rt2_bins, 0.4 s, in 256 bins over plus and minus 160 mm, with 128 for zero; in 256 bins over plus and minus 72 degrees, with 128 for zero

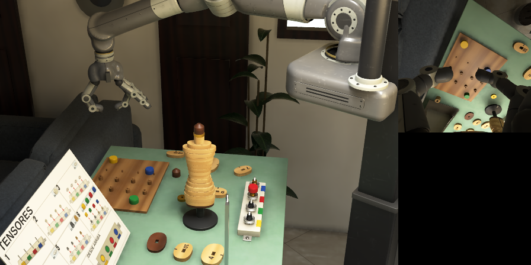R 786 207 208, 0 0 -100, -58 -81 0, 36, tips 0 -31 158, 30 124 157, 0 28 160, -30 124 157. Base. Camera -520 1336 981, 56 -69 -45, -78 -63 -1

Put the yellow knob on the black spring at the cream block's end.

0 128 128 122 128 128 128 194 128 128 128 128 128 128 128 128 128 128 128 128 128 128 128
